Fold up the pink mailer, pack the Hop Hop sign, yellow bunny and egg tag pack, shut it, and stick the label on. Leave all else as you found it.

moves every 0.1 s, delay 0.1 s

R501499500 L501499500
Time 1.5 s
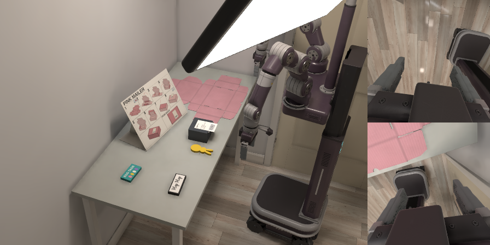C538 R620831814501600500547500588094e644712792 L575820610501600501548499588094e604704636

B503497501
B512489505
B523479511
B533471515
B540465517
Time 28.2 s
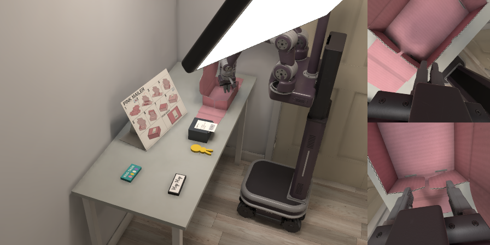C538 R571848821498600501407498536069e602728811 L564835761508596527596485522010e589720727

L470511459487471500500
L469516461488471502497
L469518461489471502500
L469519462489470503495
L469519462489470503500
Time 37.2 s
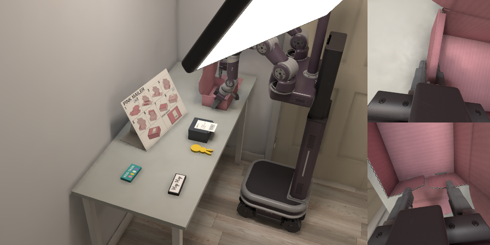C538 R570848820498600501407498536068e601729810 L547863764462591518539499592014e575742749

hold
R500506499
R502499502500503499500 L499509501
R504490504500506499500 L499505501
R504482507500509499500 L499505501502501502500
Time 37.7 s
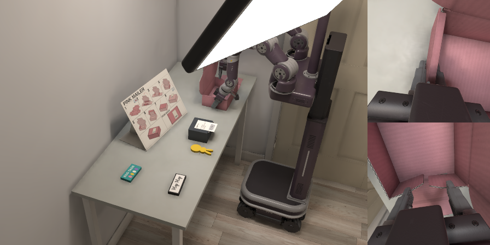C538 R570847819499600500407499538069e601729809 L547864764462591518540499592014e575742749

R506480509500513499500 L498504499
R507487513501520500500 L493505489
R508495516502526500460 L488505477
R508501517502530500460 L486505469
R507505516503530501460 L487505469
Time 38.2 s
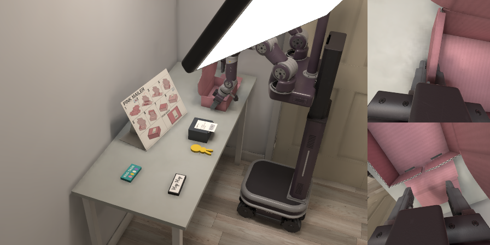C538 R574841827500600502428498569036e606723813 L544863759463591519540497591014e571742742

R507507516503530501471 L492505479
R508508516503530501500
R508508517503530501500
R508508517502530501500
R508507517502531501500
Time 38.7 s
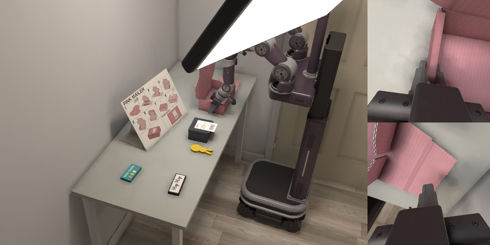C538 R578845836500600507477493597000e607726818 L542863752462591519540498592014e568742738

R508508516503531501500
R507508516503530501500
R508510515503529501500
R507518514503526501500
R505527511502521501500
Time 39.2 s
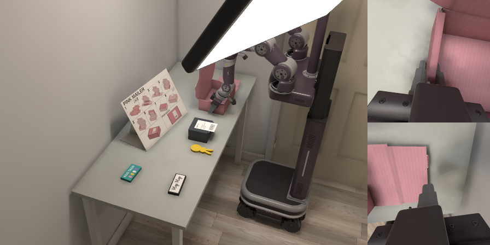C538 R582850845504599510528490595000e608731823 L542863752463591519540498592014e568742738

R503530506501512500500
R501528501
R500520499
R500511498
R500506498
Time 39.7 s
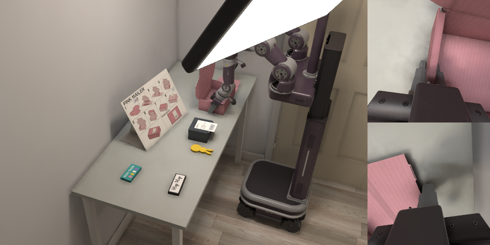C538 R583864848506599510547488588000e605744826 L542863752463591519540498592014e568742738

R500505499
hold
hold
L500505501
L501505503
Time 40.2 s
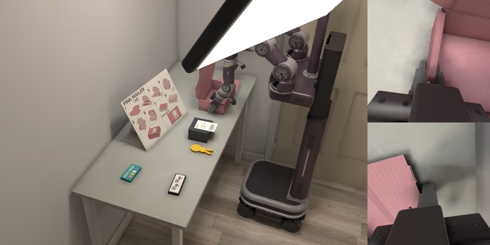C538 R583865848506599511547488588000e605745826 L542863752463591519540498592014e568742738

hold
hold
hold
R500502498500502501500
R501501497500503501500
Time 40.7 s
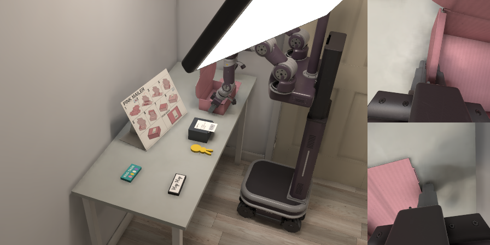C538 R583865848506599511547488587000e605745826 L542863753462591519541498591014e569742739

R502501495
R502501493
R502501493
R503501494499500499500
R503501495497501494500
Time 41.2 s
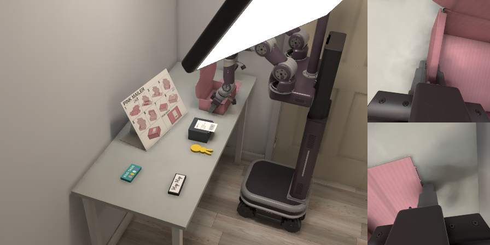C538 R583865847505599511549488586000e605745826 L542863753462591519541498591014e569742739

R502500496493502489500
R501499496491502487500
R500498496490501488500
R499496496490494493500
R498494496490488500500
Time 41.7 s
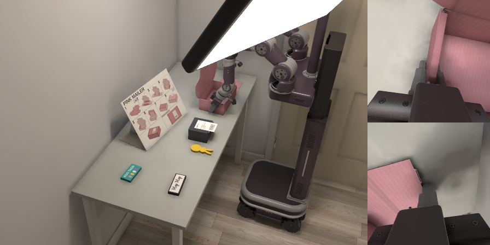C538 R584865846523597499549489587000e602749828 L542863753462591519541498591014e569742739

R498492495488491505500
R499492495486497507500
R499491495485500509500
R498489494485501511500
R497486491487502512500
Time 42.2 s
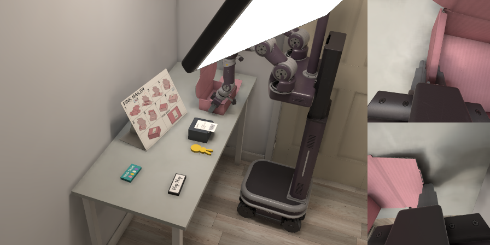C538 R583860845514596477538517591000e607747835 L542863753462591519541498591014e569742739

R497485489488503513500
R496486486488505514500
R494487483489506513500
R492489480489505513500
R491491478490504513500
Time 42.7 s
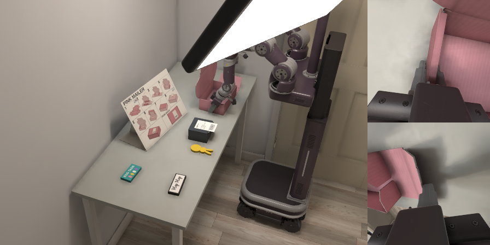C538 R580853838488590457537544582000e614742839 L542863753462591519541498591014e569742739

R491496478492504512500
R491501480494504510500
R494509485496503506500
R497517490498502503500
R500522495
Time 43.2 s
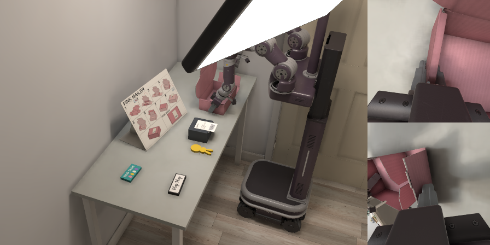C538 R576854830470581450534558574000e615746839 L542863753462591519541498591014e569742739

R500520498
R498504495499500501500
R496486489498500501500
R494478483497500501500
R492478480497500501510
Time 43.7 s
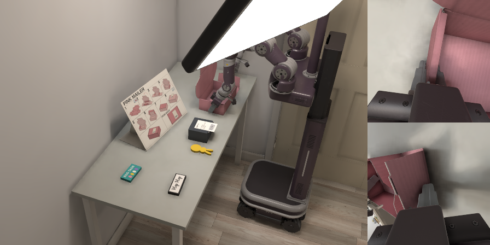C538 R575856827469579448533561572000e614746837 L542863753462591519541498591014e569742739

R491483479496500502508
R491489478496500502523
R489494475496499501500
R487497470497498500527
R486501469499498498500
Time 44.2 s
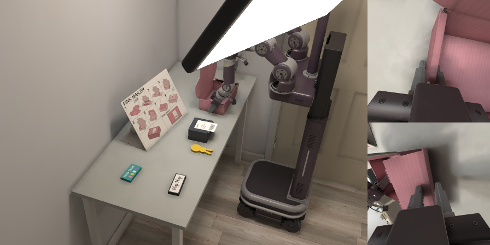C538 R570849815467575443531566568041e610742831 L542863753462591519541498591014e569742739

R488503471501498497507
R492504482507499495500
R497504492513499492500
R499505497516499491500
R499505498516499491500
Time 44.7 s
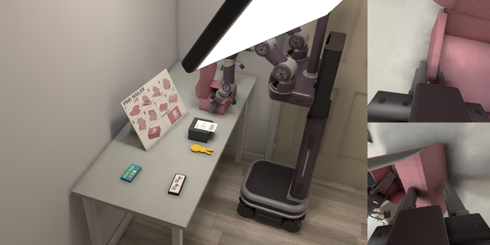C538 R565851805476584452536554576055e604738820 L542863753462591519541498591014e569742739

R500505499517499492500
R500506499517500493497
R500507500518500493500
R500507501518500494500
R500507501518500495500
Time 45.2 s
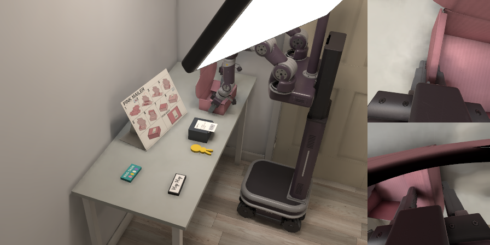C538 R565854805490597480541522589052e598734808 L542863753462591519541498591014e569742739

R500508501518501497496
R499512502513501504500
R499515504507500512496
R501517505505500516500
R502516505504500517493
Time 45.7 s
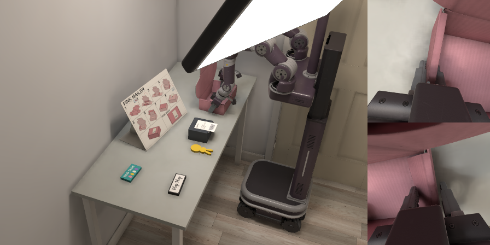C538 R564860806482598503541505591045e595737801 L542863753462591519541498591014e569742739

R503510505504500510500
R503503507506501502490
R504500507506501499500
R505500508505501498470
R504499507
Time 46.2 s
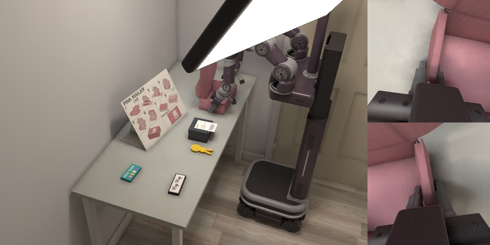C538 R565863808471595510541503591029e595740800 L542863753462591518541499591014e569742740

R503498505
hold
R502498504500500500500
hold
hold
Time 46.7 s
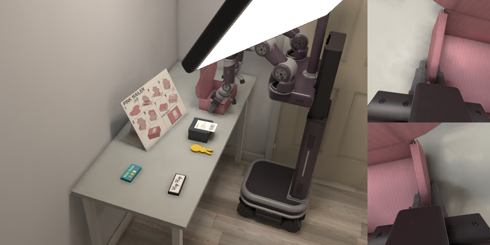C538 R566862809472595514542499591013e594739800 L542863754462591519541498591014e569742740

R501501502501500505509
R500502501503500509500
R500503500504500509500
R501505500502500506500
R502507499502500504500
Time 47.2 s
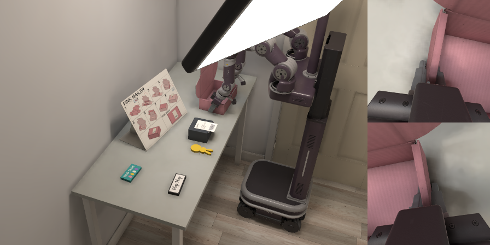C538 R565863810464592517542500591014e595741798 L542863754462591519541498591014e569742740

R503508499502500503500
R503510499
R503511499
R503512499
hold
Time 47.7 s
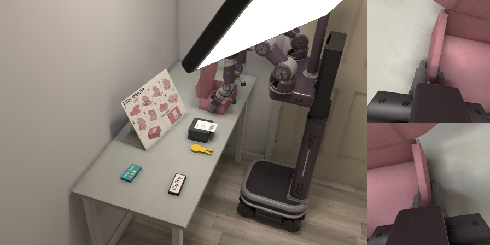C538 R565863810462591518542500591014e594742798 L542863754462591519541498591014e569742740

R503512499
R503511499501500502521 L499504498501499502521
R502502498500500501500 L496499499500501501500
R502491498499499500518 L493491500498502499530
R499476499496499502500 L493478501499501499500
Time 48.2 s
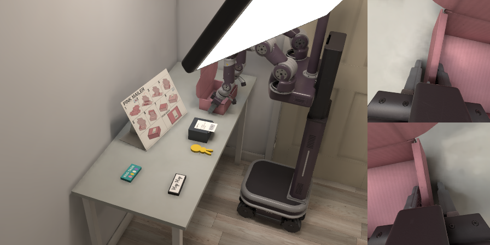C538 R566863809464592516542500591044e595740798 L542863753463591518542500591044e569740739

R500465500493499501512 L498466500501501498512
R502463502493498496500 L501463498499500493500
R503466503494499489507 L500466497495500488507
R502471506496500484500 L498472496492500485500
R502475507497500482507 L497475494491500484507
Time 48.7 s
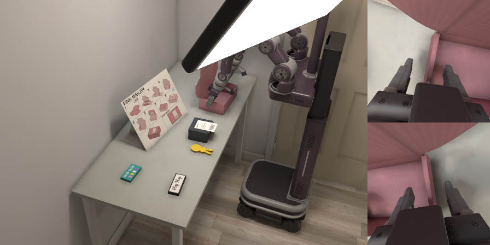C538 R566847809470595506541507591063e601725802 L540848753473595515543498590063e572726735

R503476507496500481500 L497476493491500483500
R504477507496500482500 L498478493491500484500
R503485504498500488500 L500486496494500490500
R502494501
L501499499
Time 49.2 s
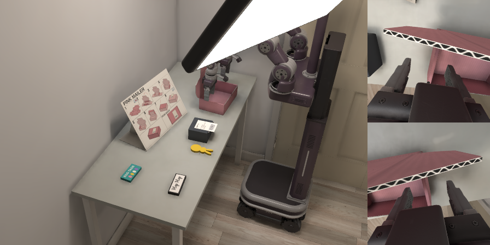C538 R567836812500600500542500591070e603719804 L539836750499600500543500590070e572719733

R501499500
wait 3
R501500500 L501500500
hold
hold
R501499500
hold
R506489502500501501504 L509499501500495499508
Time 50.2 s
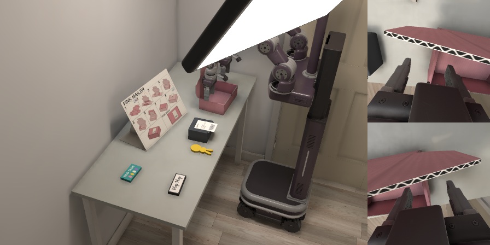C538 R567836813501600500542500591070e603719804 L539836750499600500543500590070e572719733

R514471506501503503500 L525499504500487499500
R518457510501504505505 L538498506500481500513
R516453514501505505500 L542498506500480500500
R511453517501505505504 L540499506501481500500
R503454520502505504500 L539499506501481499500
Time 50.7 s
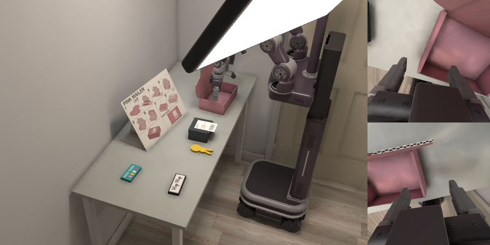C538 R573818818493600502547502588083e618702805 L554836753499600500516500599085e580714737

R496455522502506504500 L530499504500485499500
R490456523502506504500 L515500502500493499500
R484460524502505504500
R474464524502504504500
R467470523502502504503
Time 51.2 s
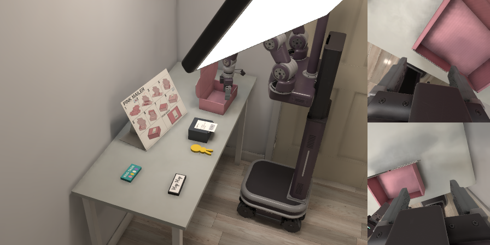C538 R570796829485599506555504583083e628695805 L564836754500600500499500600085e584713739

R461476522502501504500
R469483516502501504500
R485492507
hold
hold
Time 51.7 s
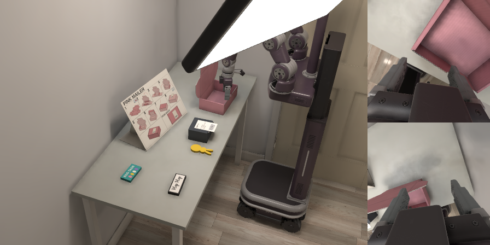C538 R554786838480598508557505582086e623698809 L564836754501600500499500600085e584713739

hold
hold
hold
hold
hold
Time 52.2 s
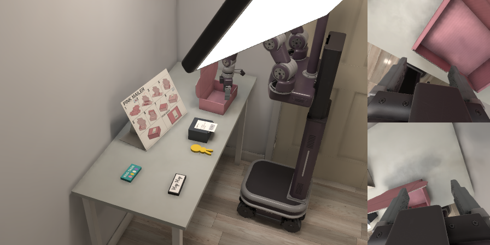C538 R554786838479597509557505582086e623698809 L564836754501600500499500600085e584713739

hold
hold
R501499499 B501501501
B505505506
B510511513
B516517520
